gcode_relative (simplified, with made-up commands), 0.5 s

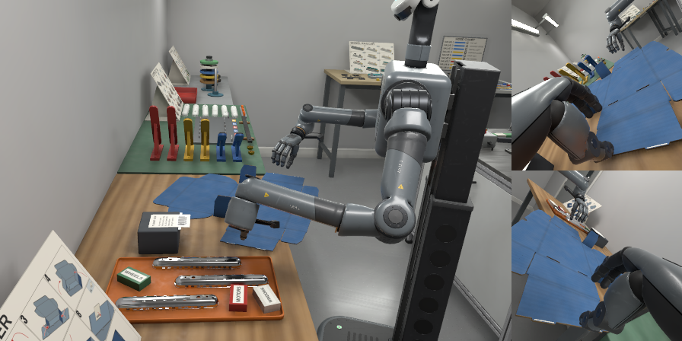R 455 -286 61, 16 40 -90, 31 85 43, 50, tips 17 13 124, 27 80 125, 6 80 125, -16 80 121. L 467 275 64, 14 -41 -90, -28 86 -43, 50, tips 17 -13 123, 27 -80 125, 6 -80 125, -16 -81 121. Base. Camera 173 1364 693, 22 -90 -37, -97 -26 5

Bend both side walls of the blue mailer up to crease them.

T1 G91 G1 X2.3 Y5.7 Z-31.1 A0.0 B0.2 C0.3 S50.0
T2 G91 G1 X-3.9 Y-9.4 Z-30.8 A-0.1 B0.0 C0.7 S49.5
